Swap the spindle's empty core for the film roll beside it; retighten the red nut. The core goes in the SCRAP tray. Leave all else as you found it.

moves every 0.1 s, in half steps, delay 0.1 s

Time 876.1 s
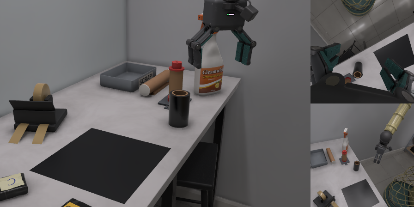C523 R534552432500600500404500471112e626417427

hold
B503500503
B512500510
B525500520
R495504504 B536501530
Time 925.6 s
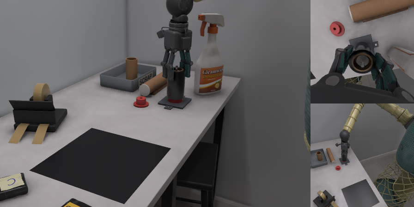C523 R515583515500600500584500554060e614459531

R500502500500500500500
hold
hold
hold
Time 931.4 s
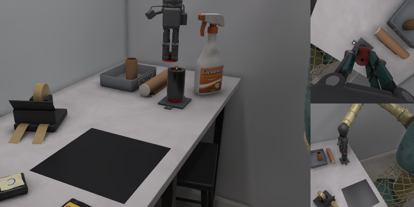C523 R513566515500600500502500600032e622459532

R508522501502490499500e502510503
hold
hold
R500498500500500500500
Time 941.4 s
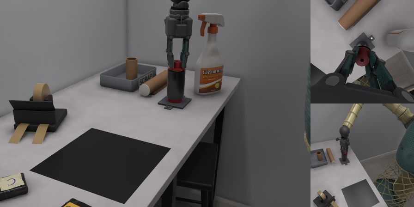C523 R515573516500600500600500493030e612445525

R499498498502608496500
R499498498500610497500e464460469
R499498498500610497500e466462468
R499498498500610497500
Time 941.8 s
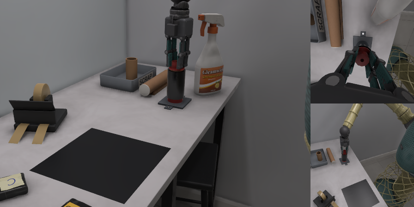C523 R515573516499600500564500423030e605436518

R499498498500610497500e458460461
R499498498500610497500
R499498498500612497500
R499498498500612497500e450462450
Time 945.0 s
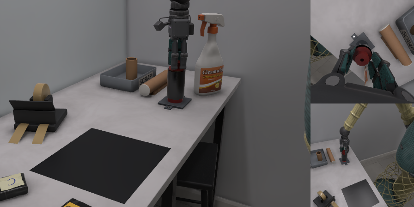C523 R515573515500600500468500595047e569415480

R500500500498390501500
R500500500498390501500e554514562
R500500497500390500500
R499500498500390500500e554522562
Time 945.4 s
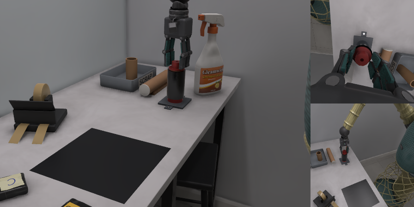C523 R515573515501600500408501540047e580418492

R499500498498390501500
R501500502498390501500
R501500502498390501500
R500500497498390501500e553540558
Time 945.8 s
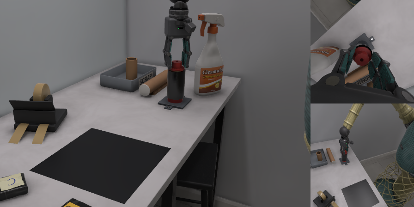C523 R515573515500600500409500459047e592424505

R499500498500390500500
R500500500500390500500e547546550
R499500498498388501500
R500500500498390501500
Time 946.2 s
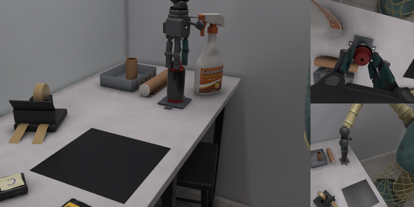C523 R515573515501600500459501409047e600431513

R500500500500390500500e535542536
R499500498500390500500
R499500498498390501500e531542532
R499500498498390501500
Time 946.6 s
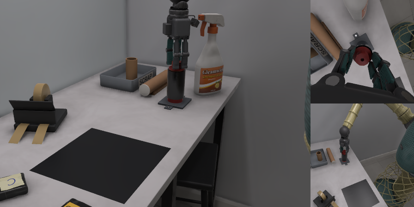C523 R515573516501600500539500408047e608440522

R502500499498394501500e525538524
R500500500500396500500
R499500498500396500500e519534518
R499500498498394501500
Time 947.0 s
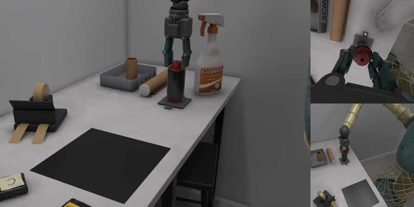C523 R515573516501600500594500465047e613448527

R500500500498394501500e520532517
R500498500498394501500
R500500500500394500500e515528514
R499500498500396500500
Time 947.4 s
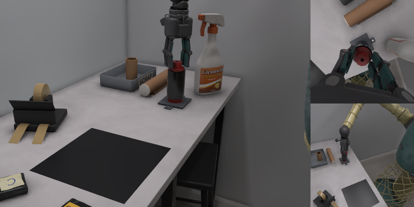C523 R515573516501600500586500551047e618456531

R500502500498396501500e513526510
R499500498498394501500e513526510
R502500499500396500500
R499498498500414500500e508518507
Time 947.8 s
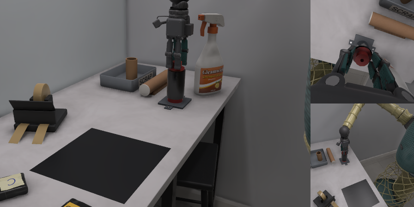C523 R515573516501600500524500597047e620461533

R499500498500456500500
R500500500500508500460
R500500500500560500460
R499498498500594500460e492482493
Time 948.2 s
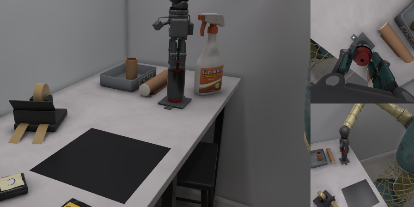C523 R515573516501600500500500600044e621462533

R499498498500606500490
R499498498502606499490e474452479
R499498498502606499490e467440472
R499498498502606499500
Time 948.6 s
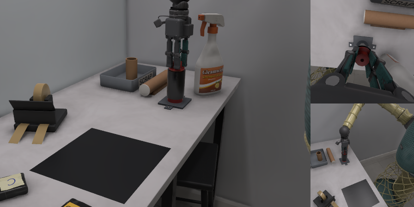C523 R515574516500600500574500567030e616452529

R499498498502606499500
R499498498502606499500e477466480
R499498498500606497500
R499498498500606497500e472464476
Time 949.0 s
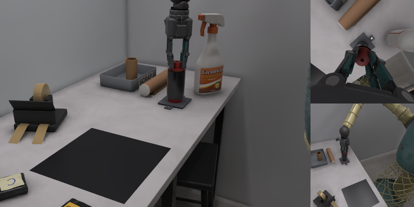C523 R515574516499600500600500494030e612445525

R499498498502608496500
R499498498502610496500e464460469
R499498498500610497500
R499498498500610497500
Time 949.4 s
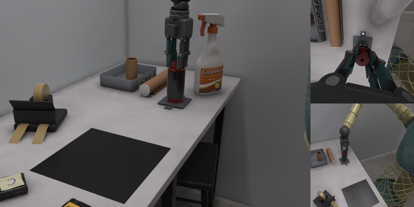C523 R515574516499600500564501423030e605436518

R499498498500610497500e456460458
R499498498500612497500
R499498498500610497500
R499498498500612497500e450464450
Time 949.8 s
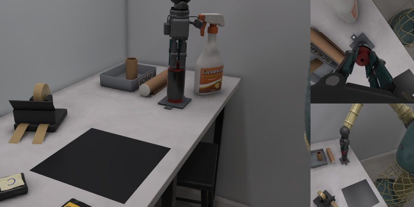C523 R515574515500600500486500401030e595426508

R499498498500612497500
R499498498499612498500
R499498498500610497500
R500498500500608497500e449476446
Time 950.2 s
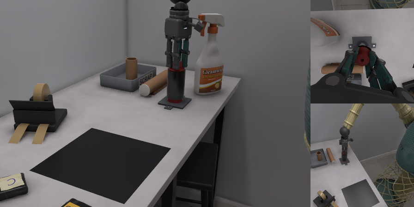C523 R515574515500600500423500436030e587421500

R500498500500610497500
R500498500500612497500
R500498500502610499500
R500498500502610499500e450490443
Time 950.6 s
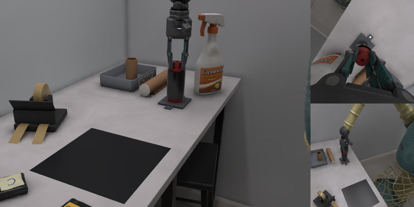C523 R515574515500600499403500523030e573415484

R500498500500604497500e460494453
R500498500500600497500e460496453
R500498500500600497500
R500498500500604497500e451502442
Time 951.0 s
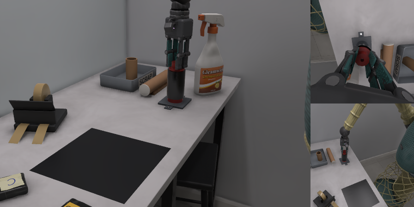C523 R515574515499600500447500585030e565414474

R500498500500608497500
R500498500500610497500e448508437
R500498500500606497500e462508456
R500498500500600497500e482506479
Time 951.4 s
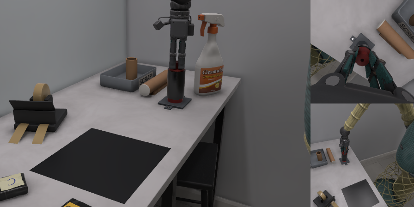C523 R515574515499600500525500597030e556415463

R500498500500582497500e490504490
R500498500499544498500
R500498500499514498500
hold
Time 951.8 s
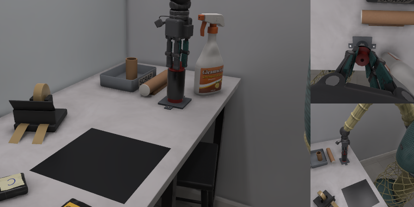C523 R515574515500600500567500574030e555416462

hold
R500498500499454498517
R500498500499410498500
R500498500499394498500e546494558
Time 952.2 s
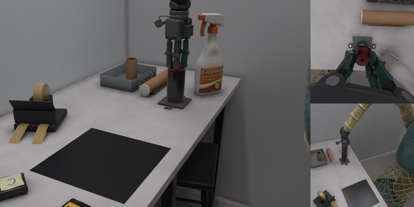C523 R515574515500600500558500581032e556416464

R502502499499392498500
R502502499498394501500
R499500498498394501500
R499498498498396501500e550506557
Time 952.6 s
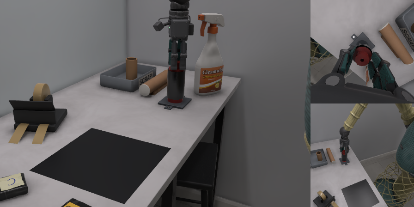C523 R515574515500600500472500596047e568415479

R500498500500396500500
R500500500500396500500e549512558
R499500498497404500500
R500500500497440500500
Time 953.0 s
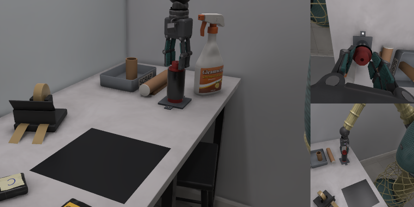C523 R515574515500600500413500548047e579417491

R500500500500486500460
R500500497502540499460
R499498496502580499460
R499498498500598500468e460488450
